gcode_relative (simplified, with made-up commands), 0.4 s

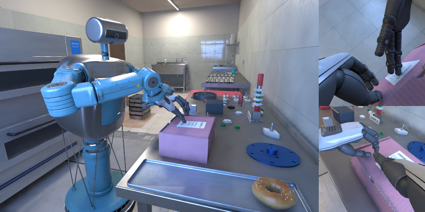R 512 -153 118, -43 26 -86, 81 53 -25, 29, tips 56 104 74, 27 143 97, 4 153 102. L 587 -47 116, 69 -15 -71, -69 15 -71, 12, tips 15 -35 124, 21 -62 126, 4 -62 126. Base. Camera 796 -866 380, -36 90 -26, 93 37 -2

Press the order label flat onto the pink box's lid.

T1 G91 G1 X24.2 Y-20.7 Z0.0 A0.0 B0.0 C0.0 S26.4
T2 G91 G1 X0.0 Y0.0 Z0.0 A0.0 B0.0 C0.0 S21.6
T2 M100 (thumb) -0.1 2.3 -0.7
